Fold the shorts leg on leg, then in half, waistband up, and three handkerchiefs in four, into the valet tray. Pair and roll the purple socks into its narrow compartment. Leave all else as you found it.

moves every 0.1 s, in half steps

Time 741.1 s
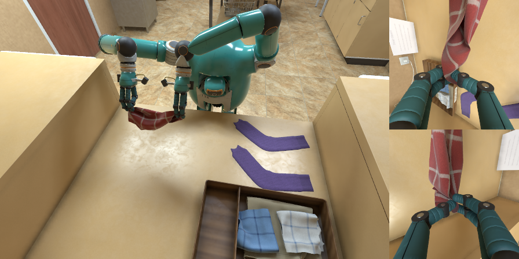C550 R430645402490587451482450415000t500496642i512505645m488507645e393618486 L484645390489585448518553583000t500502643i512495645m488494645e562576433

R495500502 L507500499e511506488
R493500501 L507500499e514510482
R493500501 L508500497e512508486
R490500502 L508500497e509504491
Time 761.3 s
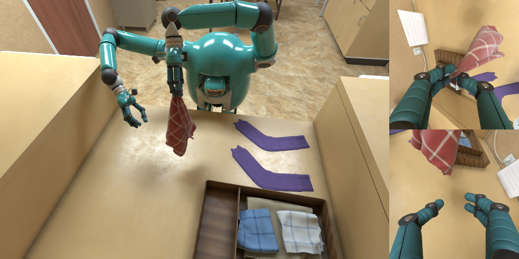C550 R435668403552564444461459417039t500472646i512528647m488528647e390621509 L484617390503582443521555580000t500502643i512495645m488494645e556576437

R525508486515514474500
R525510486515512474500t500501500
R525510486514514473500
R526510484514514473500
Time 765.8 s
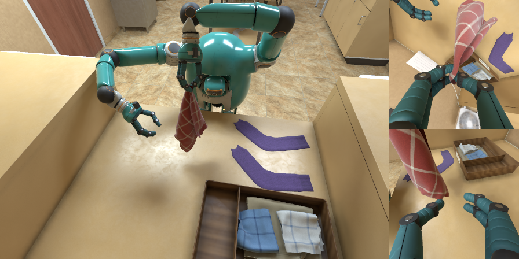C550 R452666390575560471464500407036t500473646i512526647m488526647e391633480 L494617396495584445587530538000t500501642i512495646m488495645e572577429

R518496496501492503500 L507500504500516491500
R517498497502492501500 L506500505500514491500
R517498497500492500500 L504500504499514493500
R517498497499494502500 L505500503499512493500
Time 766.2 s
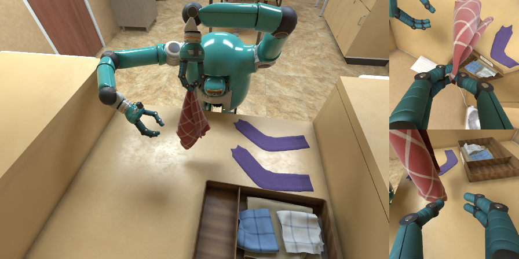C550 R456665390576561476470499404036t500473646i512526647m488526647e392634476 L495617397494584446593524527000t500501642i512495646m488495645e573577429

R517498497499494502500e505492489 L505500503499512493500m500515493
R516498499502494501500e505492489 L505500503501510494500
R513496500502496501500e505500487 L504500502500508496500
R512500499500496500500e504504488 L502500501500508496500
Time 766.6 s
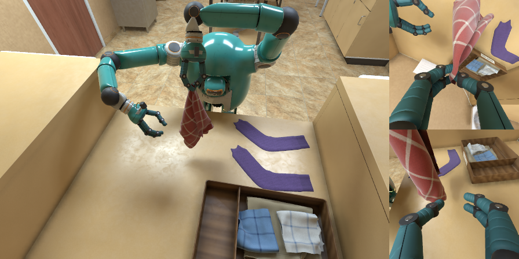C550 R459665390576562479474500404036t500473646i512526647m488526647e394633473 L496617397494584446596521521000t500501642i512495646m488496645e575577428

R509498500 L501500503499508497500
R504498500500498500500 L503498504501504498500
R503500499 L502502501501502498500
hold
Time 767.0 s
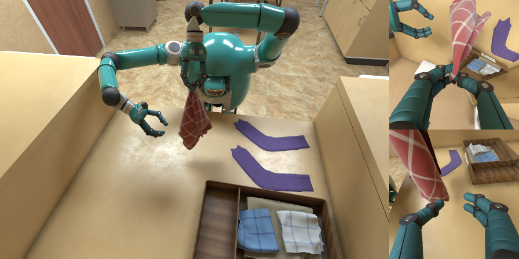C550 R461665389576562480475500403036t500473646i512526647m488526647e394634472 L497617398493584446597519517000t500501642i512495646m488496645e575577428

R500500500
hold
hold
hold
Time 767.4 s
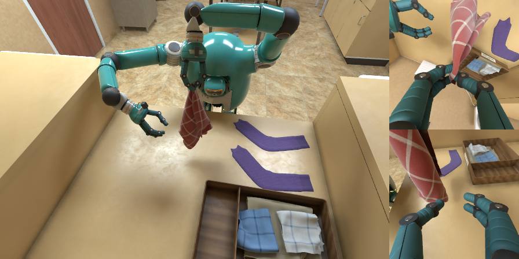C550 R461665389576562480475500403036t500473646i512526647m488526647e394634472 L497617398493584446597519517000t500501642i512495646m488496645e575577428

hold
hold
hold
hold
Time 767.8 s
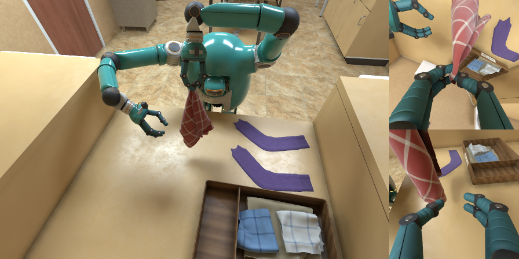C550 R461665389576562480475500403036t500473646i512526647m488526647e394634472 L497617398493584446597519517000t500501642i512495646m488496645e575577428

hold
hold
hold
hold
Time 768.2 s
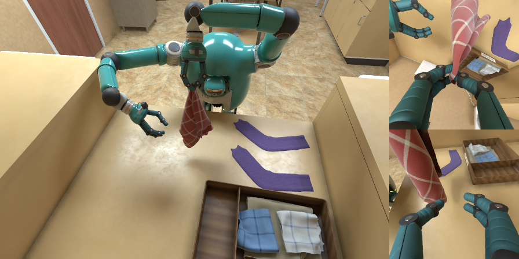C550 R461665389576562480475500403036t500473646i512526647m488526647e394634472 L497617398493584446597519517000t500501642i512495646m488496645e575577428

hold
hold
hold
hold
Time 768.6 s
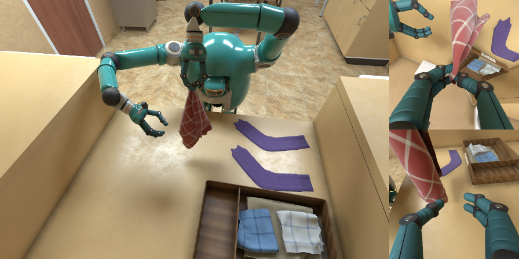C550 R461665389576562480475500403036t500473646i512526647m488526647e394634472 L497617398493584446597519517000t500501642i512495646m488496645e575577428

hold
hold
hold
hold
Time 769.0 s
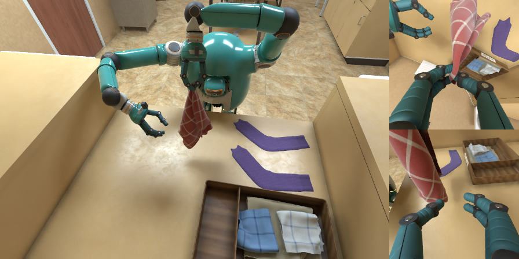C550 R461665389576562480475500403036t500473646i512526647m488526647e394634472 L497617398493584446597519517000t500501642i512495646m488496645e575577428

hold
hold
hold
hold
hold
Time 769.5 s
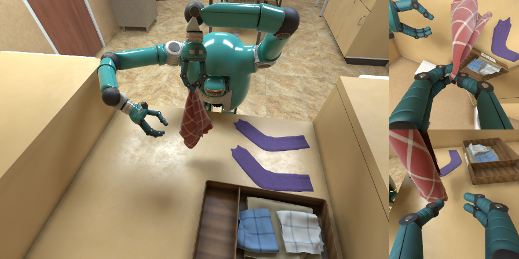C550 R461665389576562480475500403036t500473646i512526647m488526647e394634472 L497617398493584446597519517000t500501642i512495646m488496645e575577428

R487500509495500509500 L498500499499500502500
R475500519494498517500 L495500497
R470500523492498521500 L493498496500502504500
R469502522491500522500 L491500495500502504500
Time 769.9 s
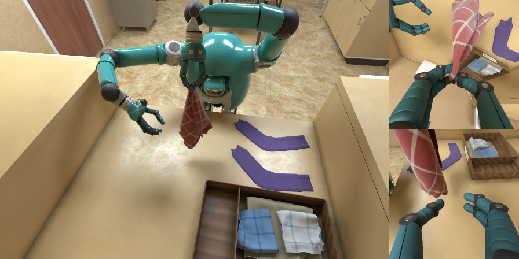C550 R456665392570568478476493403036t500473646i512526647m488526647e393631476 L496617397492584446596520517000t500501642i512495646m488496645e575578428

R468502524491500522500 L492500494500502504500
R468502524491498522500 L489500495498500504500
R468502524491498522500 L485500495498500504500
R467502526490500524500 L483500494500502504500
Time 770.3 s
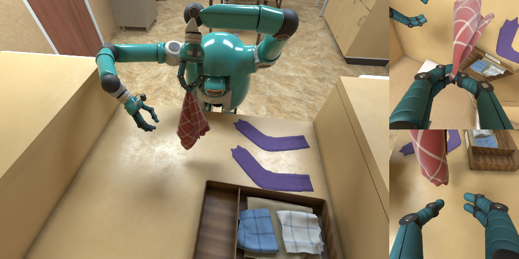C550 R449666397558577473479483404036t500473646i512526647m488526647e391627483 L493617396489583445596523516000t500501642i512495646m488496645e574578427

R467502526490500524500 L481500493499502506500
R467502526490498524500 L481500493
R467502526490498524500 L479502492500500504500
R466502528489500526500 L478502491499502506500
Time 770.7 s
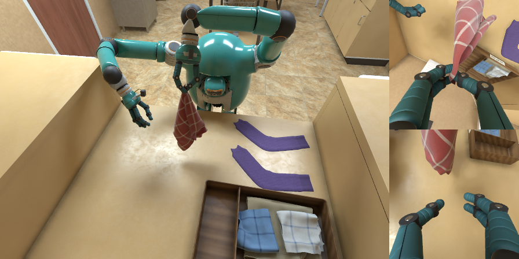C550 R442666403544584467484472405036t500473646i512526647m488526647e390624492 L489617394486583445595527516000t500501642i512495646m488496645e572579426

R467502526489500526500 L475502492499502506500
R469502527489498526500 L475500492499500506500
R468504528489498526500 L474500489499500506500e482500504
R468504528489498526500 L472500488499502506500
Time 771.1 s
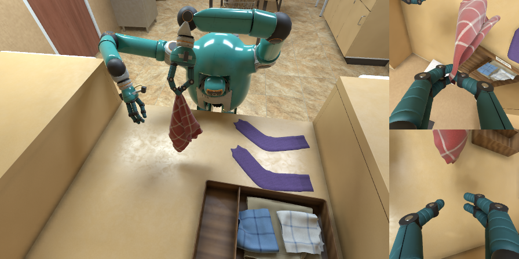C550 R434667409527588460491461408036t500473646i512526647m488526647e390621501 L483618392482582445594531515000t500501642i512495646m488496645e569580426

R469504527494498524500 L470500489499502506500
R467502526500494518500 L465502489499500506500
R463504528506492514500 L458504485500500509500
R462504530510490512500 L448504483502500510500
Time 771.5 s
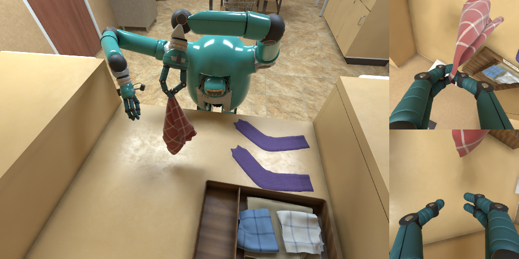C550 R426667415516590460500460409036t500473646i512526647m488526647e391619508 L476618389477580445592536515000t500501642i512495646m488496645e563582426

R464504531510490512500 L440504481502500510500
R461504532510490512500 L434506480500500509500
R460502534512490513500 L430508478499500511500
R461502532512490511500 L429508480499500511500
